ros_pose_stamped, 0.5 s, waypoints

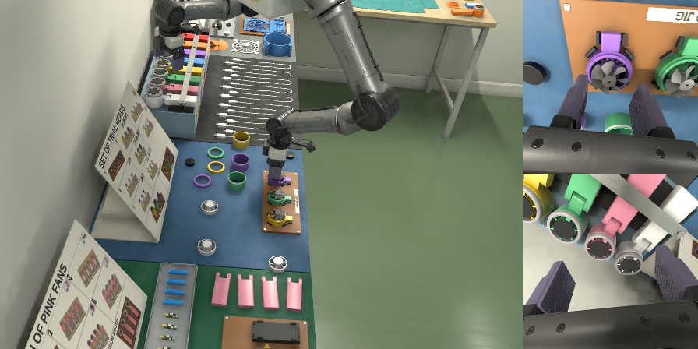R 150 -261 247, 0 -7 -100, -7 99 -7, 94. L 46 214 59, 0 0 -100, 72 69 0, 50. Base. Camera 1015 1209 1182, -52 -57 -64, -78 62 9
right_pose: {position: {x: 0.1497, y: -0.2607, z: 0.2471}, orientation: {x: -0.035, y: 0.999, z: -0.037, w: 0.000}}
right_gripper: {position: 0.0940}
left_pose: {position: {x: 0.0457, y: 0.2139, z: 0.0595}, orientation: {x: -0.394, y: -0.919, z: 0.000, w: 0.000}}
left_gripper: {position: 0.0497}
base: {forward: 0.0000, left: 0.0000, turn_left: 0.000}

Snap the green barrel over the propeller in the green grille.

right_pose: {position: {x: 0.1501, y: -0.2612, z: 0.2471}, orientation: {x: -0.035, y: 0.999, z: -0.037, w: 0.000}}
left_pose: {position: {x: 0.1542, y: 0.1568, z: 0.0563}, orientation: {x: -0.334, y: -0.942, z: 0.001, w: -0.001}}
left_gripper: {position: 0.0707}
base: {forward: 0.0000, left: 0.0001, turn_left: 0.000}
